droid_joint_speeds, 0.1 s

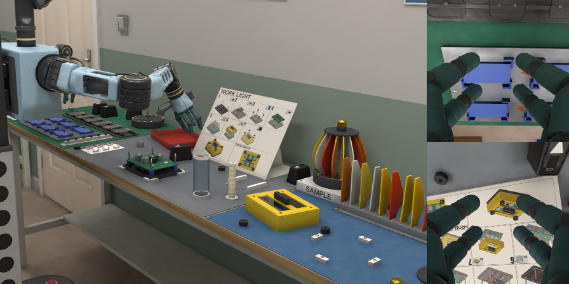R joints 72 75 -72 120 -117 77 148, 506 -325 137, 46 -10 -88, 21 98 0, 34, tips 19 -25 131, 19 25 131, -19 25 131, -19 -25 131. L joints 97 84 -101 82 -89 86 -91, 433 545 106, 1 0 -100, 2 -100 0, 33, tips 19 25 131, 19 -25 131, -19 -25 131, -19 25 131. Torso joints 654. Base. Camera -671 -1852 604, 62 74 -26, 77 -64 2

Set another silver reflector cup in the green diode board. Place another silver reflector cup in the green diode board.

[0.00, 0.03, 0.00, 0.01, 0.01, -0.02, -0.01, 0.69, 0.000, 0.000, 0.000, 0.000, 0.000, 0.000, 0.000, 0.000, 0.000, 0.000, 0.000, 0.000, 0.01, 0.02, 0.01, 0.04, -0.01, 0.01, 0.02, 0.70, 0.000, 0.000, 0.000, 0.000, 0.000, 0.000, 0.000, 0.000, 0.000, 0.000, 0.000, 0.000, 0.000, 0.158, 0.232, 0.01]
